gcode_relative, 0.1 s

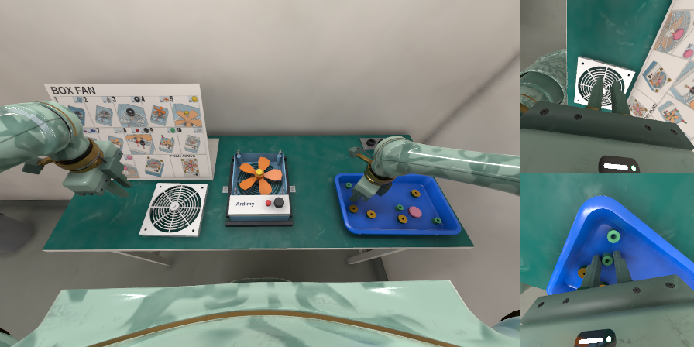R 403 -317 19, 0 0 -100, 70 -72 0, 24. L 378 340 141, -1 0 -100, 100 -1 -1, 16. Base. Camera 153 -2 563, 53 -1 -85, -2 -100 0

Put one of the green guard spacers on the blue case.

T1 G91 G1 X0.5 Y-0.3 Z-0.6 A0.1 B0.0 C0.0 S0.4
